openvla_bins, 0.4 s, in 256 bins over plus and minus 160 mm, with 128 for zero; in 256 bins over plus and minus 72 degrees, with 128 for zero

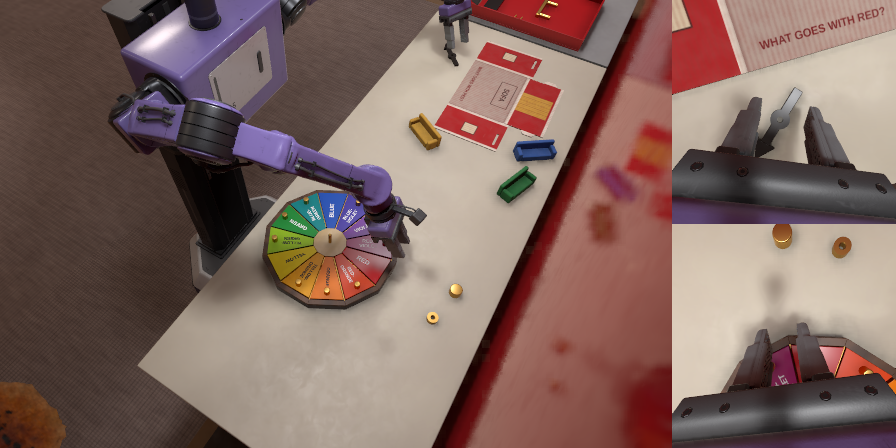R 148 51 1075, 39 62 68, -36 79 -51, 29. L 399 -598 1537, 24 79 57, -83 47 -30, 48. Base. Camera 1029, 0 -54 -84

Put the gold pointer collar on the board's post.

162 181 99 127 131 130 131 128 128 128 128 128 128 131 128 128 128
